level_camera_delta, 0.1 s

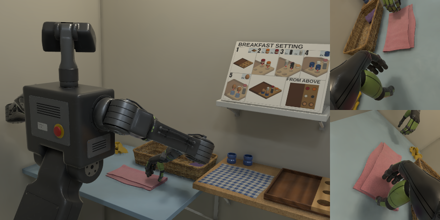R -36 662 1429, -11 99 8, -82 -13 55, 45, tips 15 17 125, 21 77 125, 4 77 125, -13 77 122, -28 79 109. L -367 614 1633, 0 100 0, -100 0 5, 45, tips 15 -17 124, 21 -77 125, 4 -77 125, -13 -77 122, -28 -79 109. Base. Camera 707, 1 23 97, 100 -2 0

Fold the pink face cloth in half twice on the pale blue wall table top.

R500515500500499500501t500500500i500501500m500500500r500500500l500500500 L500500500500500500499t500501500i500499500m500500500r500500500l500500500 B500500500
